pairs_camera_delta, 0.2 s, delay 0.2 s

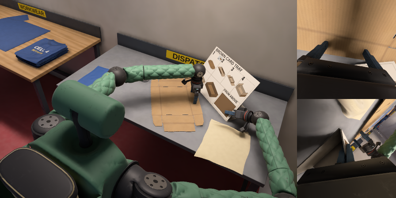R 483 82 1461, -58 -12 80, -79 -16 -60, 3. L 303 -18 1604, -2 75 66, 0 -66 75, 110. Base. Camera 1054, 2 -76 -65

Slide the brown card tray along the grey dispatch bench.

R: position x=-1 y=+0 z=+0 rotation rx=+0.3 ry=+0.1 rz=-0.2 grip=-3 | L: position x=-1 y=+2 z=+3 rotation rx=+0.0 ry=-0.5 rz=-0.5 grip=+1 | base forward=+0 left=+0 turn_left=+0.0
